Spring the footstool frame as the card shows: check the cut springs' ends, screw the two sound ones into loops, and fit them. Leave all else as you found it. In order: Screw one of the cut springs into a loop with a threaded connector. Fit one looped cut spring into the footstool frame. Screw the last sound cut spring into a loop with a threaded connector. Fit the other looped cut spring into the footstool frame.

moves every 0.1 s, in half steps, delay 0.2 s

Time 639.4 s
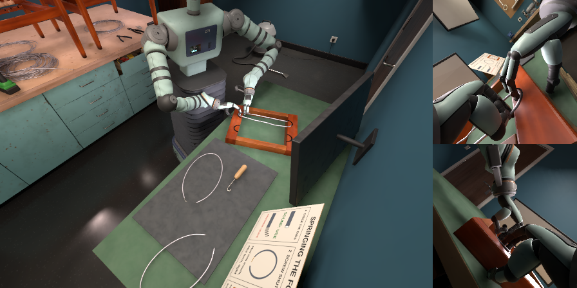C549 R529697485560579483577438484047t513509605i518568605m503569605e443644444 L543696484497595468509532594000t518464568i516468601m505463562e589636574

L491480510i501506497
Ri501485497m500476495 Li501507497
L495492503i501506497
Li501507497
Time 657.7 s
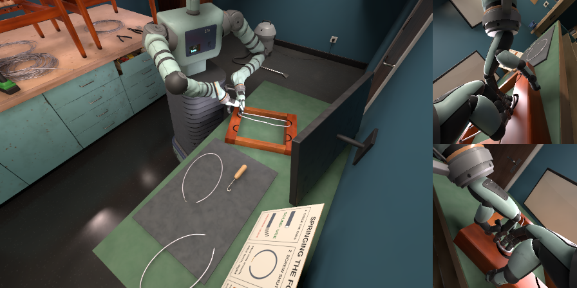C549 R529692485512599511598490483048t513506605i519568605m504565605e459614435 L537693490507590456485544588000t518463568i515462604m505464562e574653588

R510494494509496521500i500507500m499497500
R508494494507496514500i500507499m499499500 Li498495501
Ri500505499m499502500 Li498494501
R499498498500500502500m499504500 Li498494501m500499501
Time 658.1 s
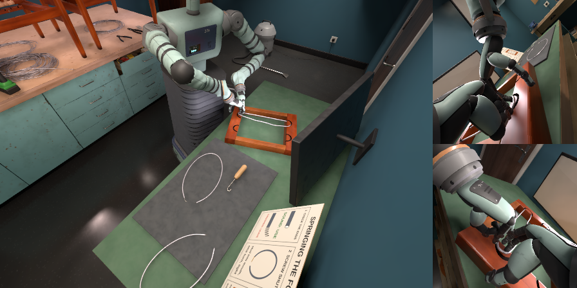C549 R530691484497598517599505486051t513505605i518573606m504563606e467602437 L537693490507590456485545588000t518463568i515461604m505464562e574653588

Rm498505500 Li498493501
Ri501500500m498506499
Ri500499500m498506499 Li498492501
Ri500498500m499507499
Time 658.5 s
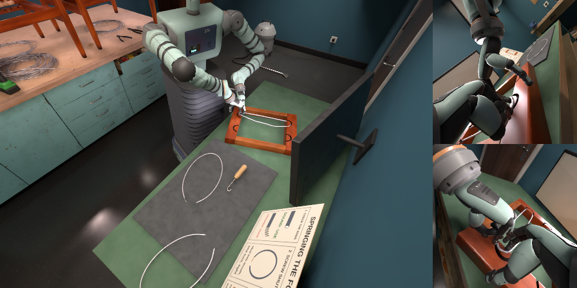C549 R530691484496598518599507487055t513505605i518577605m504567606e468600438 L537693490507590456485544588000t518463568i515461604m505463562e574653588

Ri500497501 Li498492501
Ri500497501m500504500 Li498493501
Ri500497501m501501500
Ri500497500m501500500
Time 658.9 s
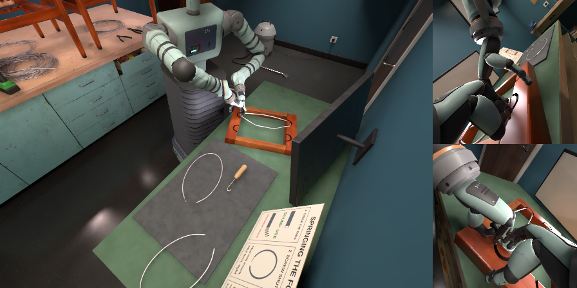C549 R530691484496598518599507486058t513505605i518576605m502574605e468600438 L537694489507590456485544588000t518463568i514458605m505463563e574653588

Ri500496500m501499500 L500510498i498493501m499500500
L500504500i498493501
R499498498 L503496503502500499500i498493501
R503496495504500501500i501497500 L512482511i498494501
R508492492508500502500 L522470518502498499500m501500500
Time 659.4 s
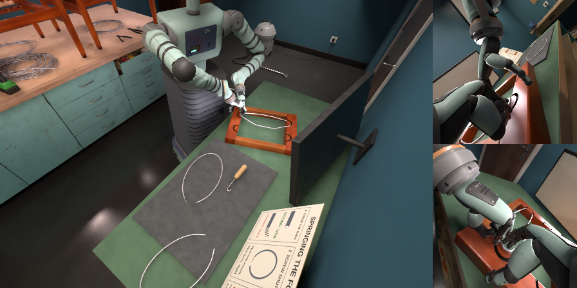C549 R530691484496598518599507486057t513505604i517574605m503574605e468600438 L537694490507590457485544589000t518463568i514457605m505463563e574653588

R508480494 L536466513500492500500i500502499e524470512
R505470495499500498500i500501500 L546468505500488500500i501504499
R510470492488502489500 L549468502500486498500
R517472490480504481500i499502500 L553472494500484498500i500501500
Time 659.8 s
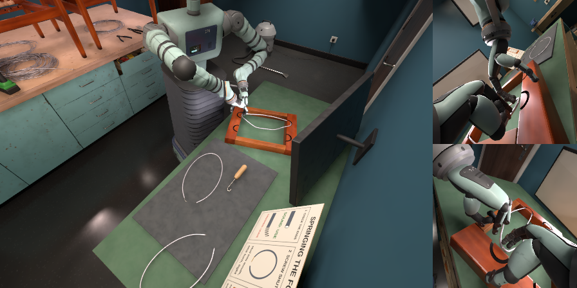C549 R532689482495598521599508487056t513505605i518572605m504574605e468597438 L542688492508590457483543588000t518463568i514456606m505463563e578648591

R519474490479506478500 L557486479498476500500
R519474490479506478500e494518499 L560498465496470499500e492520475
R516474492479504478500e498516500 L561502461497468497500e488526466
R514476493480504479500e498518500 L561502461497466497500e482532463
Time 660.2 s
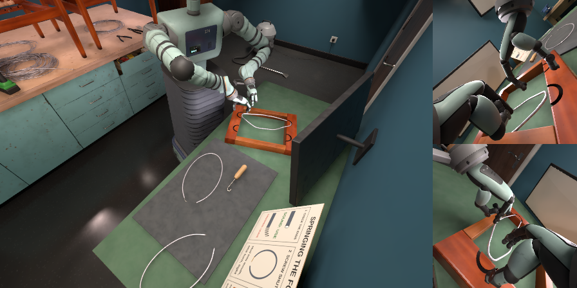C549 R537682480509599507598492483057t513504605i518574605m504574605e466599437 L557684489515590459468544584000t518463568i514460605m505463563e580646590

R507486498 L561502461497466497500e481534460
L559502461497466497500e480532456
L552504465497470495500
L546508470497472495500
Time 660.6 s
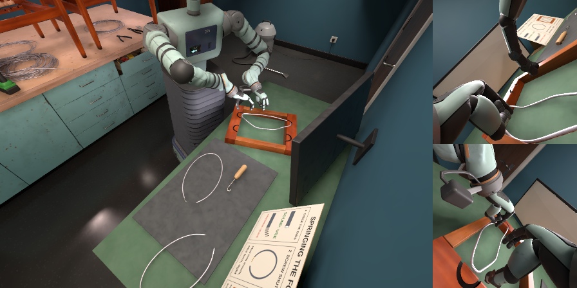C549 R540678478520598496596480483057t513504605i517574605m504574605e466601436 L570685482525589462451546574000t518463568i514460605m505463563e578651584

L544510470497472495500
L544510470497472495500
L542510471497472495500e479516452
L544516472497476495500e487508454
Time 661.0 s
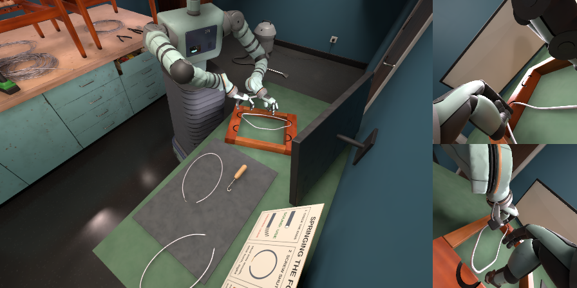C549 R540678478520598496596480483057t513504605i517574605m504574605e466601437 L582687474536587467437549561000t518463568i514460605m505463563e573657575

L545534474
Ri504499500 L543546477500492498500
R500496502498500500500i502500500 L530540487
L518528494
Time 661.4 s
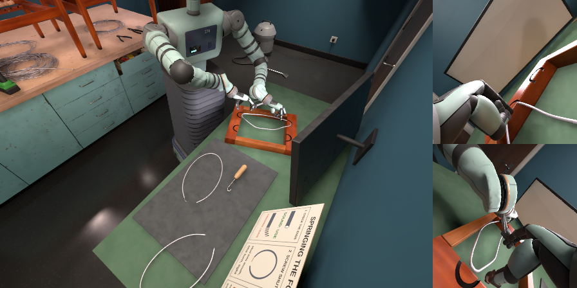C549 R540679478520598496596480482057t513504605i516574605m503574605e466601436 L593692469542586470431551551000t518463568i514460605m505463563e571658567

R498498501 L507514498
L502502499
L502500499
L504500499i500498501
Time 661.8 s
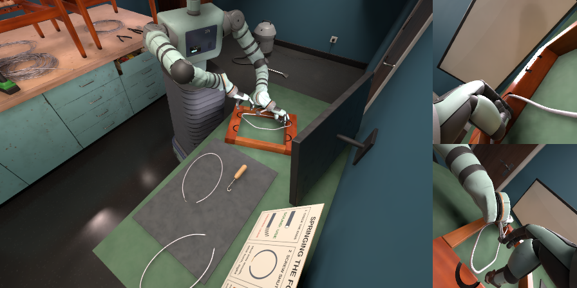C549 R540678478520598495596479482057t513504605i518574605m504574605e466601437 L598699467543586472429551549000t518463568i515461604m505463563e570658564

hold
Li499495502
hold
hold
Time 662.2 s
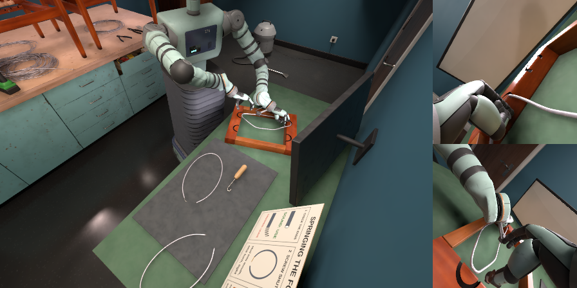C549 R540678478520598495596479482057t513504605i518574605m504574605e466601437 L599699466543586472429551549000t518463568i515463603m505463563e571658563

Rt501501500i500501500 Li499493502
Rt518511501i500510499m500505501
Rt540531493i502523494m500517501 Li498492503
Rt545551478i503537483m500536494
Rt527563464i504535479m500547481 Li498491503
Rt498557463m500533485
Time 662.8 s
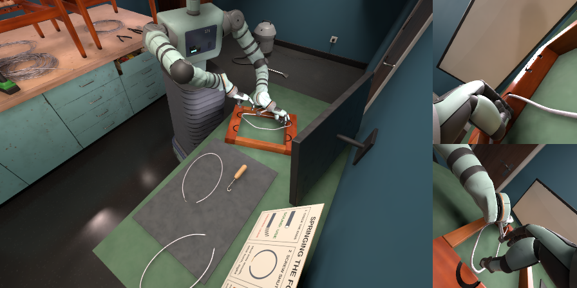C549 R540678478520598495596479482054t541521604i519589602m503585606e466601437 L599699466543586472429551549000t518463568i515462604m505463563e571658563

Rt487536476m500516489
Rt490515489i500502498m500505495
Rt494501500i496489511m500492506
Rt495487508i492462523m500457516
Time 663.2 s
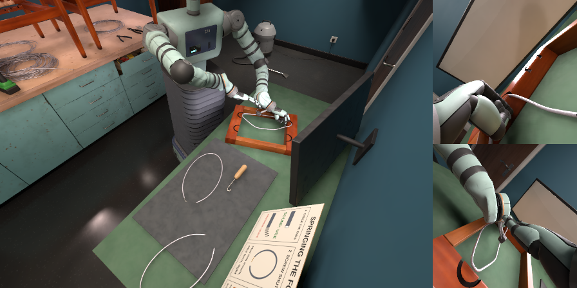C549 R540678478520598495596479482026t553583564i522618584m503624590e466601437 L599699466543586472429551549000t518463568i515460604m505463563e571658563

Rt488475511i493435522m501422499
Rt478465506i496436511m502425470
Rt475465497i499459501m501454458
Rt480474494i500484498
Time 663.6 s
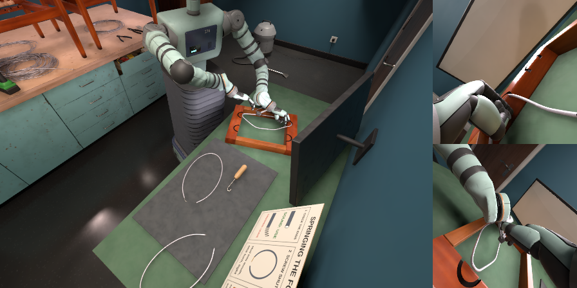C549 R540679478520598495596479482000t542569573i514572608m504565601e466601437 L599699466543586472429551549000t518463568i515460604m505463563e571658563

Rt489486496
Rt494494497i500498500m500499496
R500502502i500497499 Li499493501
R503520505500504498500t498499499i501496499
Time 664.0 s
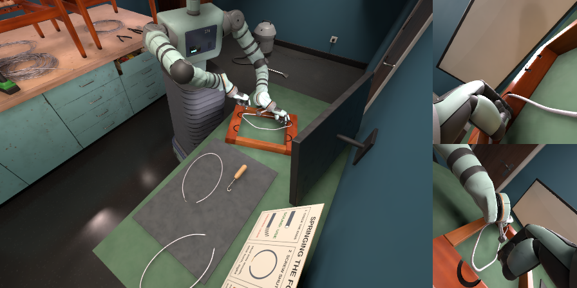C549 R540678478520598495596479482000t520539569i514545606m505536564e466601437 L599699466543586472429551549000t518463568i515460604m505463563e571658563

R508536508500508498500 Li499492502
R510540509500510500500 Li499496502
R506538508502508500500e513536515 Li499498501
R502526507 Li500501500
